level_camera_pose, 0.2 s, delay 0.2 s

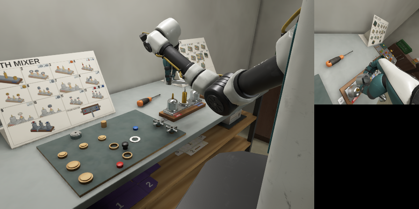R 58 257 897, -1 100 0, 32 0 95, 29, tips 15 24 124, 23 69 125, 5 67 125, -10 43 56, -22 42 51. Base. Camera 434, 1 39 92, 100 -2 0
R514564474499600500532500595029t500500500i500500500m500500500r500500500l500500500 B500500500

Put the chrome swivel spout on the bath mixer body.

R529561482500600500558500582014t504533487i498482494m500484493l501499501
